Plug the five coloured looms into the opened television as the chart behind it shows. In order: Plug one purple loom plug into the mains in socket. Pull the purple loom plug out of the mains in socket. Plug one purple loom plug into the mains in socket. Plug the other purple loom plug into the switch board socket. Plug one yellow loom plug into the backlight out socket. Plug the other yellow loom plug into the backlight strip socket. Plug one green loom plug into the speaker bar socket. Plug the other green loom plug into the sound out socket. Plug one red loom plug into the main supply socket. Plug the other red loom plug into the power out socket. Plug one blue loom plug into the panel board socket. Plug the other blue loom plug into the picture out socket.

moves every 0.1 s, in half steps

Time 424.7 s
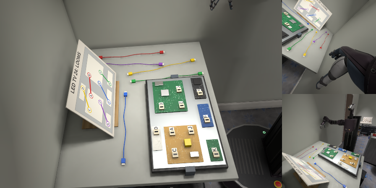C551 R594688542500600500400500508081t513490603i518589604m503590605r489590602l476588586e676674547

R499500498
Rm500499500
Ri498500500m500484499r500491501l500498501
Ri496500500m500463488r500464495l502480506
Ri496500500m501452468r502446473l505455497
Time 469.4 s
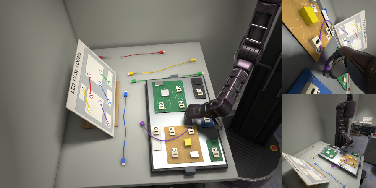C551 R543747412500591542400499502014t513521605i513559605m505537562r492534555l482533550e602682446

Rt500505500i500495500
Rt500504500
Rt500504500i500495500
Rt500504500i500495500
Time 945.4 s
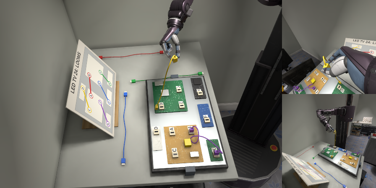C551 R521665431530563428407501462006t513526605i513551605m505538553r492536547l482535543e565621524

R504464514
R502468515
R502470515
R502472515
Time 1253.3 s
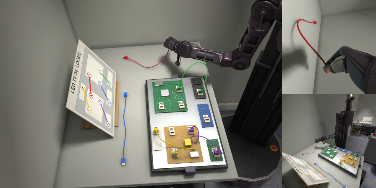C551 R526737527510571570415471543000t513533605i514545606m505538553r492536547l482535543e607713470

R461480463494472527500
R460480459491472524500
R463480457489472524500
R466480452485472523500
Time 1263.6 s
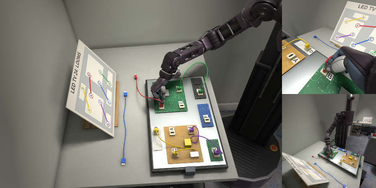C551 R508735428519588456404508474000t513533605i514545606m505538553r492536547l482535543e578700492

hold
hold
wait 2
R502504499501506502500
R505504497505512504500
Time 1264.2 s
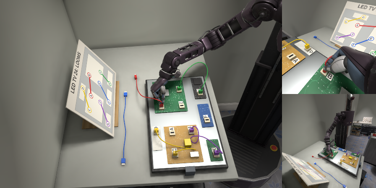C551 R508735428518587455403508475000t513533605i514545606m505538553r492536547l482535543e578700492

R506504495507516504500
R506504495507516506500
R504504495507516506500
R504504495505516506500t501520492i503480491
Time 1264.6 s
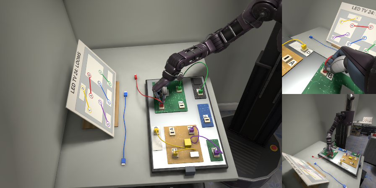C551 R509735428510590457401505486000t513533605i514545606m505538553r492536547l482535543e582703489

R504506495505514504500t501516494i503483493
R503506497504510501500t501518493i503482492m500500501r500500501l500499501
R501508496504508499500t502519493i504480492
R501508496502506499500t502520492i504479491
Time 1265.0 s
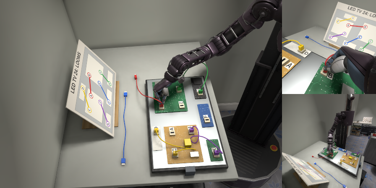C551 R509735428505591459400503495000t513533605i514545606m505538553r492536548l481535543e584705486

R502508499502504501500t502521491i504478490
R502508499t502522491i504478490m500500499r500500499l501501499
hold
hold
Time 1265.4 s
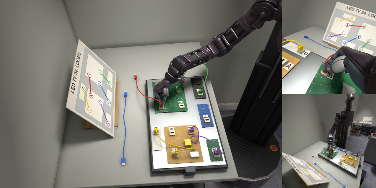C551 R509736427504591459400503496000t513533605i514545606m505538553r492536547l482535543e585705486

hold
hold
Rr500501500
hold
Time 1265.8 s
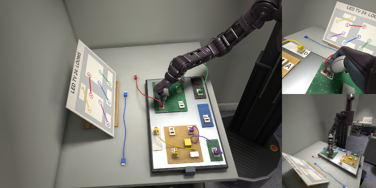C551 R509736427504591459400503496000t513533605i514545606m505538553r492536547l482535543e585705486

R502508499
R505508497
R505510497
R505510497
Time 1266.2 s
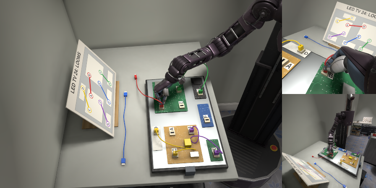C551 R509736427504591459400502496000t513533605i514545606m505538553r492536547l482535543e585705486

R505512497
R505512497
hold
hold
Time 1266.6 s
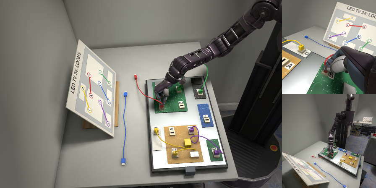C551 R509736427503591459400502496000t513533605i514545606m505538553r492536547l482535543e585706485

hold
hold
hold
hold
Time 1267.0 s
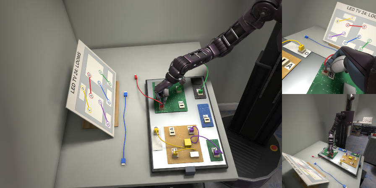C551 R509736427503591459400502496000t513533605i514545606m505538553r492536547l482535543e585706485

hold
R506512502
R506514502
R506516502
R506516502
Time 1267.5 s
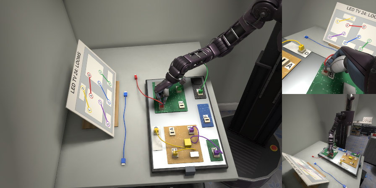C551 R509736427503591459400502496000t513533605i514545606m505538553r492536547l482535543e586706486

R506518502
R506518502
hold
hold
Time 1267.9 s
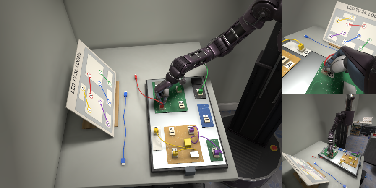C551 R509737427503591459400502496000t513533605i514545606m505538553r492536547l482535543e586706486

hold
hold
hold
hold
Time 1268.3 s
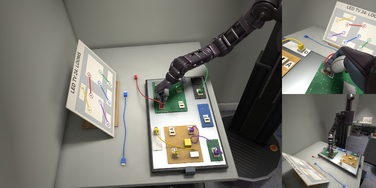C551 R509737428503591459400502496000t513533605i514545606m505538553r492536547l482535543e586706486

hold
R504510499
R502508499
R499502502
R497498503
R497498503
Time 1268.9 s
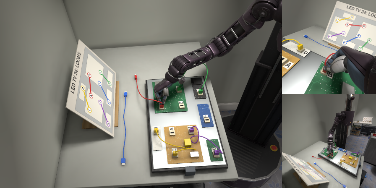C551 R509736428504591459400503496000t513533605i514545606m505538553r492536547l482535543e585705486

R497498503
hold
hold
Rt501516494i503483493
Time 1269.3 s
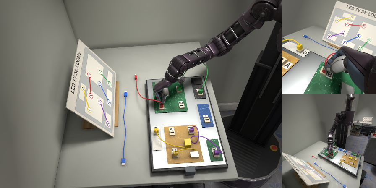C551 R509736428504591459400503496000t513533605i514545606m505538553r492536547l482535543e585705486

Rt501518493i503481492
Rt502520492i504479491
Rt502522491i504478490
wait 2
R501500498t501519492i503481491
R501498496t501514495i502486495
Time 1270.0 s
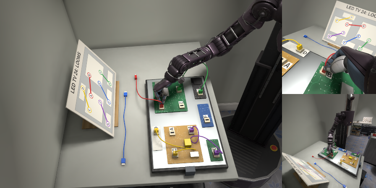C551 R508736428504591459400503496000t513533605i514545606m505538553r492536547l482535543e585705486

Rt501512496i502487495
R501496496t500512496
hold
hold
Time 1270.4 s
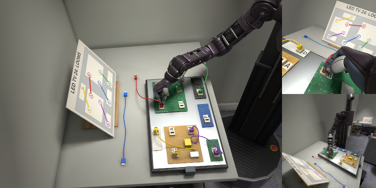C551 R508736428504591459400503496000t514532606i515545606m505538553r492536547l482535543e585705486

Rt500514495i501486494
Rt500516494i501484493
R501498498t501518493i502482492
Rt501519492i503480491
